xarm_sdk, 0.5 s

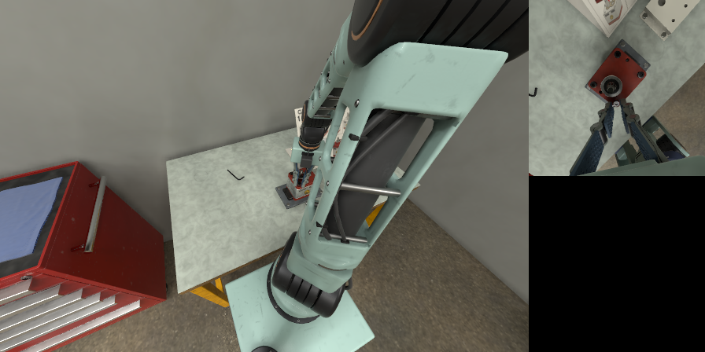R 321 -183 138, 0 0 -100, -58 -82 0, 17. Base. Camera -9 105 662, 59 -25 -76, -39 -92 0
arm.set_servo_cartesian([320.9, -183.3, 138.3, 180.0, -0.1, -35.1])
arm.set_gripper_position(102)
base.move(0.0, 0.0, 0.0)

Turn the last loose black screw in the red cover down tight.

arm.set_servo_cartesian([320.6, -184.1, 138.2, 180.1, -0.2, -29.2])
arm.set_gripper_position(0)
base.move(-0.1, -0.1, 0.0)
